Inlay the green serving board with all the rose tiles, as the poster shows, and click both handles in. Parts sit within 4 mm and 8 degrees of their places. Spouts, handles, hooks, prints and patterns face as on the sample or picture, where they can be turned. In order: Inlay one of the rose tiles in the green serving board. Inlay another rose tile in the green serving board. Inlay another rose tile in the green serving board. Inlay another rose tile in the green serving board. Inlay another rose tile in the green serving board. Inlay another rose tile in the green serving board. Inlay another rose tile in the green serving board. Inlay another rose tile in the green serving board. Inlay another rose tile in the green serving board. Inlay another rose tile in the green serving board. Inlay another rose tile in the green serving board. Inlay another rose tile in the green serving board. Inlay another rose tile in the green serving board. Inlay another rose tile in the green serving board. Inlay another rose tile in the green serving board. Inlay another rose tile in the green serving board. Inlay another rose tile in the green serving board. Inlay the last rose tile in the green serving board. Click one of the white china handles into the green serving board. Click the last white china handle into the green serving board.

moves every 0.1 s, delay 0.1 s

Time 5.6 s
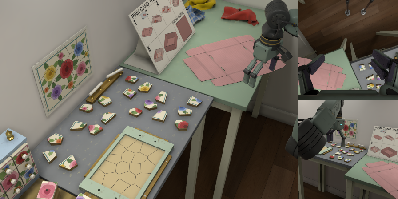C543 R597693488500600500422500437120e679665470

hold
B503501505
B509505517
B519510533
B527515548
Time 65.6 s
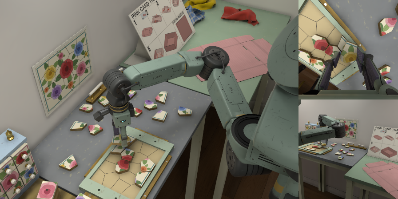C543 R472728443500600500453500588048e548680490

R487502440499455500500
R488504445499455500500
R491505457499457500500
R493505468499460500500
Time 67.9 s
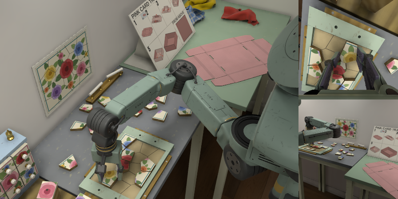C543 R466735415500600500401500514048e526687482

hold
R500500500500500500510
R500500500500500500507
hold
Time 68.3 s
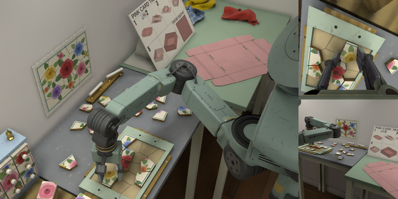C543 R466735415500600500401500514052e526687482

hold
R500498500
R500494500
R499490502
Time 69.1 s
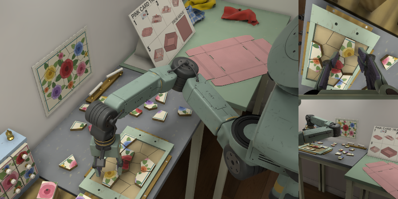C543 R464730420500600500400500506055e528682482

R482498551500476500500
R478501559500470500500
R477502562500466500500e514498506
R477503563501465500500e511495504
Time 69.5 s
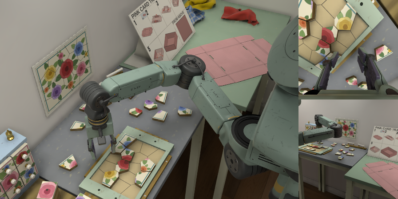C543 R456730443501600499406500467055e535684486

R478504562501467501500e504500502
R480508556500472501500
R484508546501479501500
R488507532501485500500
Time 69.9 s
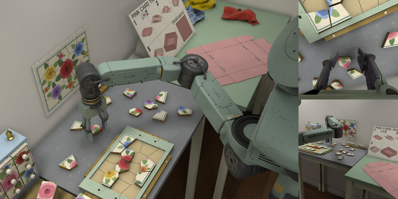C543 R449732466500600499426500433055e536685486

R493504518501492500500
R497502507
R499500502501499501500
R499500500
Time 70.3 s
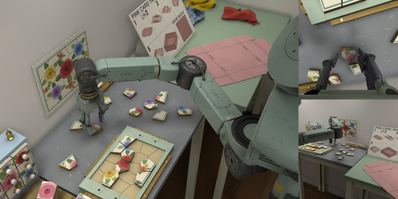C543 R447733471500600500431500427055e535686486

hold
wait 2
R500504500500500500497
R499508500
R499510501
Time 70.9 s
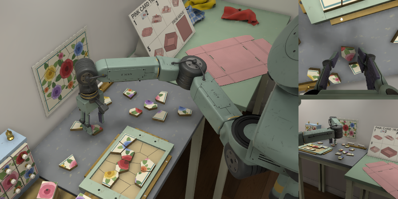C543 R447734471500600500431500427054e535687486

R499510500500501500500
R500507500
R501504500
hold
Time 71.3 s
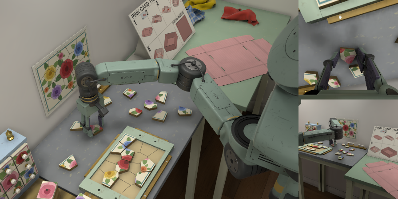C543 R446738472500600500431500428052e535688486

R500501500
hold
hold
R500500500500500500487
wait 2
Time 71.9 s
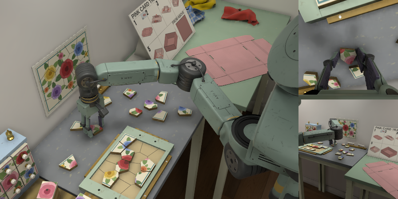C543 R446738472500600500431500428050e535688486

hold
hold
hold
R500500500500500500494
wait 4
R500494500
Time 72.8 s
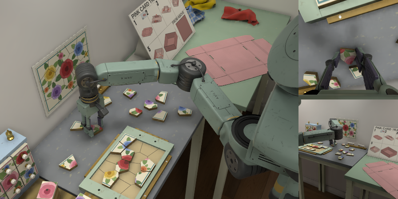C543 R446738472500600500431500428044e535688486

R500488500
R501481500500502500500
R502479499500507500500
R504481497500517500500
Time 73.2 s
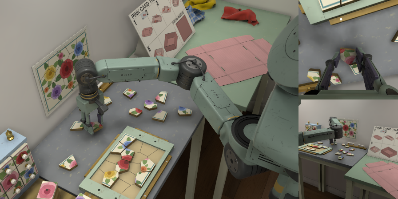C543 R447732472500600500428500431044e535685486

R507487493500527500500
R513494489500537500500
R519498486500542500500
R525500481499545500500
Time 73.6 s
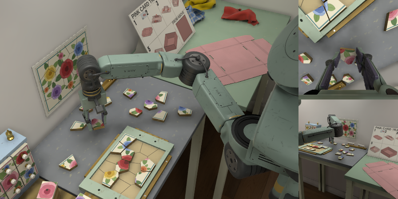C543 R452728467500600501404500473044e539681487

R529500476499546500500
R534500472499546499500
R538500469500547499500
R540499468499547500500
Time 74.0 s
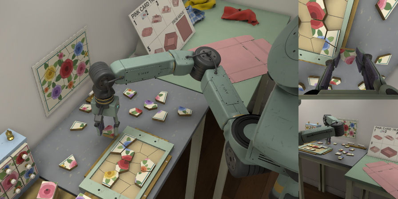C543 R465728456500600501407499537044e549677489

R539499469499546500500
R536500471499546499500
R533501473499547499500
R528503477499546499500
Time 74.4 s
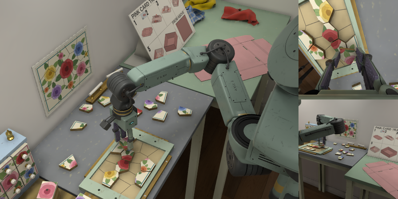C543 R480728443500600501450499586044e559670489

R522504482499545500500e511499501
R516505487500542500500e506504502
R510504492500534500500
R506503495500523499500
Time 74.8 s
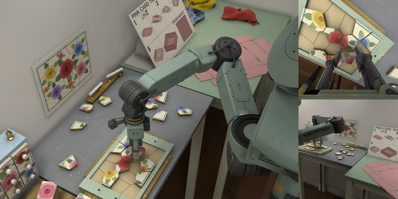C543 R487730437500600500506500600044e562668488

R502502498500512500500
R500501500499505500500
R500500500
R500499500500500500500
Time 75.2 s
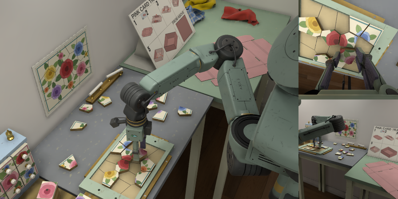C543 R488731437500600500517500599044e563667488

R500500500
hold
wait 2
R500501500
R500503500
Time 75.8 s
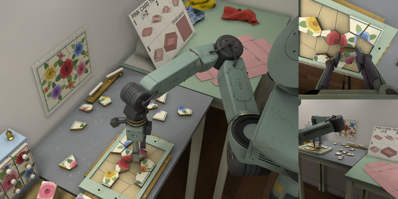C543 R488731437500600500517500599044e563667488

R500505500
R500506500
R500506500
R500507500
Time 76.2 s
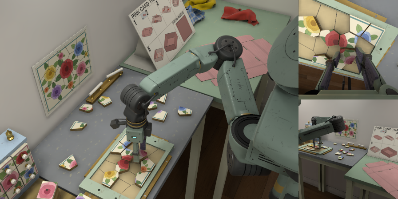C543 R488733437500600500517500599044e562668488

R500506500
R500505500
R500503500
hold
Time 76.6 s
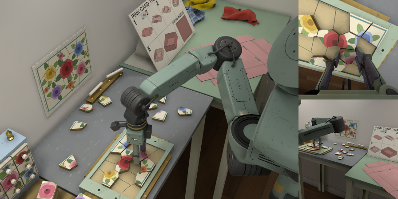C543 R488735437500600500517500599044e562669489

hold
R500500500500500500510
R500500500500500500507
hold
hold
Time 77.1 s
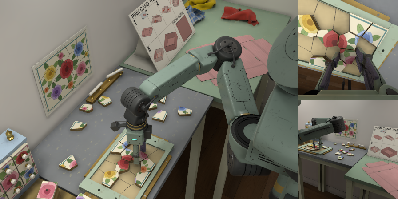C543 R488735437500600500517500599051e562669489

hold
R500496500
R500492501
R501489505500501500500
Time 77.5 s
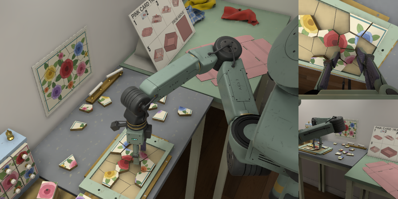C543 R488734437500600500517500599051e562668488

R502488511500502500500
R504490528500504500500
R506494544500506500500
R508498557500510500500
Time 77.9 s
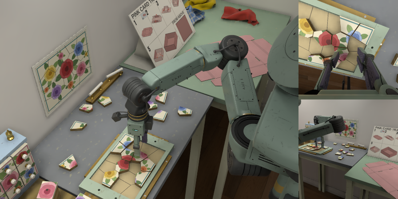C543 R490730448500600500522500598051e571668489

R509500563500513500500
R509501568500516500500
R509502566500517500500
R509504567501517499500
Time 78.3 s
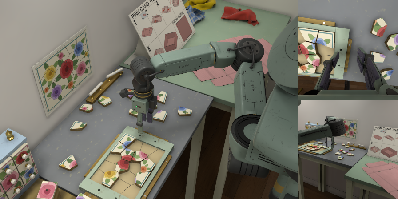C543 R494730474500600499542501591051e584671489

R510506567501516499500
R509507561501512500500
R507508553501508500500
R504505536501505500500
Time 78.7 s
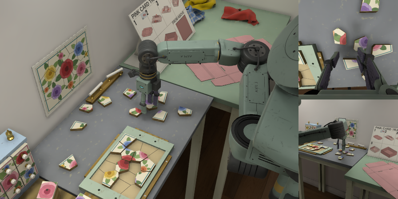C543 R498733500500600499558501582051e588674489

R502503519
R501501507
hold
R499500500501500500500
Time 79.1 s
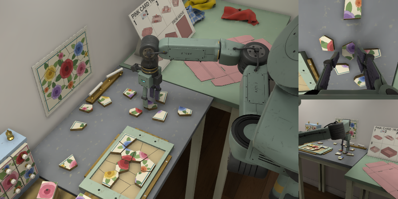C543 R499733505500600499559500580051e588675489

hold
hold
hold
R500504500500501500497
R499508501
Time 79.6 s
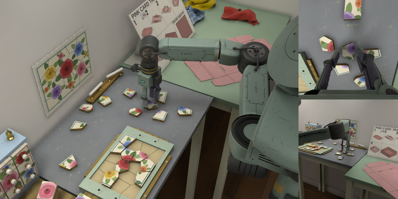C543 R499733505500600500559500580051e588675489

R499510501500501500500
R499509500
R500507500
R500504500
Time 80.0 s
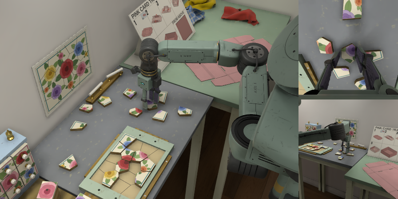C543 R498737505500600500561500580048e587676489

hold
hold
hold
R500500500500500500486
R500501500
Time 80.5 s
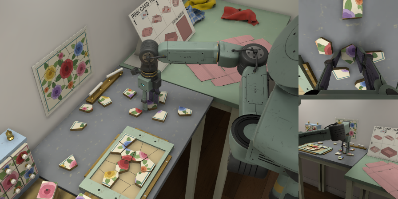C543 R499738505500600500560500580047e587676489

hold
hold
hold
hold
R500500500500500500494
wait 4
R500495500e500500500
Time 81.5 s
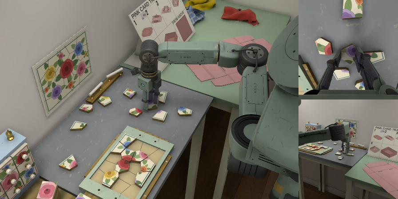C543 R499738505500600500560500580039e588677489

R500488500e499499500
R500481499500497500500e499495499
R500478498500493500500e499492498
R499482494500483500500
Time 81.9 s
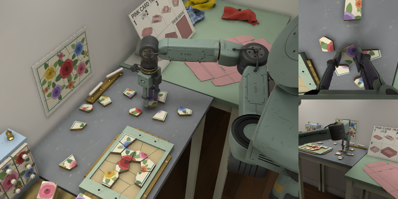C543 R499731505500600500557500582039e587675489

R498487490500473500500
R496494482500463500500
R495498474500457500500
R493500465500454500500
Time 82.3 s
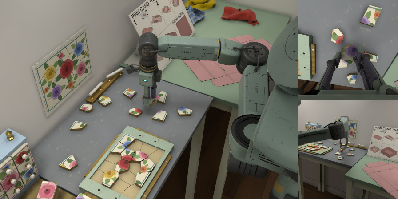C543 R497728498500600501512499599039e587675489

R492500457499454500500
R490500449499454499500
R489500443499454499500
R488500438500454500500
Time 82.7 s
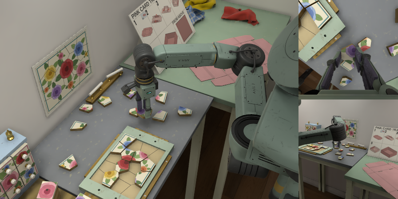C543 R493728477500600500448500585039e581678491

R488500436499455500500
R488500435499455500500
R488500434499454500500
R488501437499455500500
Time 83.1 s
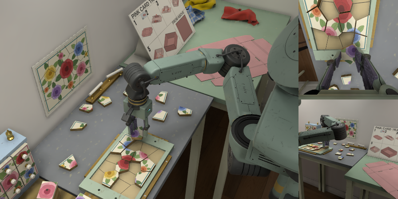C543 R487728451500600501407500536039e567679492

R488500438499453500500
R489501445499454500500
R491501452499454500500
R493503461499454500500
